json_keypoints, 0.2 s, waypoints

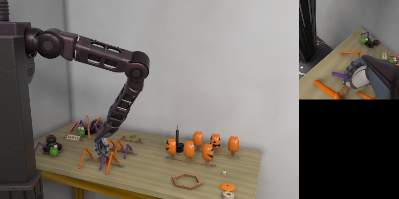R 213 -314 58, -17 -16 -97, 41 89 -22, 9, tips 13 28 105, 20 49 105, 5 49 106, -8 34 56, -18 33 50. Base. Camera -1007 -462 611, 97 -4 -24, -4 -100 0
{"arm": {"points": [234.2, -294.3, 174.4, 207.4, -326.3, 61.0, 219.1, -300.9, 54.7], "thumb": [12.7, 28.1, 105.2], "index": [19.9, 49.2, 105.3], "middle": [5.0, 49.4, 106.2], "ring": [-8.1, 33.7, 55.6], "little": [-17.6, 32.9, 49.7]}, "base": [0.0, 0.0, 0.000]}

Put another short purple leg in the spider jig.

{"arm": {"points": [234.1, -294.5, 174.1, 207.6, -325.9, 60.5, 218.7, -301.8, 54.5], "thumb": [12.7, 28.9, 104.1], "index": [19.9, 46.3, 105.3], "middle": [5.0, 48.5, 104.9], "little": [-17.4, 33.0, 49.7]}}
